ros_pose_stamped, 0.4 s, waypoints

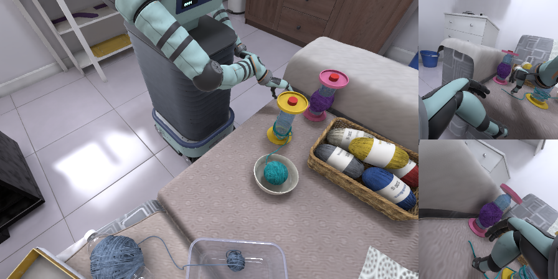R 438 193 64, 27 21 -94, 87 38 33, 45, tips 13 10 104, 18 68 105, 3 68 105. L 253 212 87, 66 -56 -50, -65 -76 0, 68, tips 13 1 105, 18 -80 105, 3 -80 105. Camera 735 -471 677, -46 37 -81, 67 74 -4
right_pose: {position: {x: 0.4384, y: 0.1925, z: 0.0643}, orientation: {x: 0.533, y: 0.828, z: 0.163, w: 0.055}}
right_gripper: {position: 0.0455}
right_thumb: {thumb_x: 0.0127, thumb_y: 0.0101, thumb_z: 0.1041}
right_index: {index_x: 0.0179, index_y: 0.0680, index_z: 0.1051}
right_middle: {middle_x: 0.0032, middle_y: 0.0683, middle_z: 0.1050}
left_pose: {position: {x: 0.2528, y: 0.2116, z: 0.0872}, orientation: {x: 0.812, y: -0.299, z: 0.470, w: 0.174}}
left_gripper: {position: 0.0680}
left_thumb: {thumb_x: 0.0127, thumb_y: 0.0007, thumb_z: 0.1049}
left_index: {index_x: 0.0179, index_y: -0.0799, index_z: 0.1054}
left_middle: {middle_x: 0.0033, middle_y: -0.0799, middle_z: 0.1053}

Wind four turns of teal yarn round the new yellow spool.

right_pose: {position: {x: 0.3848, y: 0.0653, z: 0.1281}, orientation: {x: 0.542, y: 0.821, z: 0.170, w: 0.059}}
right_gripper: {position: 0.0454}
right_thumb: {thumb_x: 0.0130, thumb_y: 0.0101, thumb_z: 0.1040}
right_index: {index_x: 0.0180, index_y: 0.0682, index_z: 0.1050}
right_middle: {middle_x: 0.0032, middle_y: 0.0683, middle_z: 0.1054}
left_gripper: {position: 0.0684}
left_thumb: {thumb_x: 0.0128, thumb_y: 0.0007, thumb_z: 0.1049}
left_index: {index_x: 0.0178, index_y: -0.0796, index_z: 0.1059}
left_middle: {middle_x: 0.0033, middle_y: -0.0797, middle_z: 0.1053}
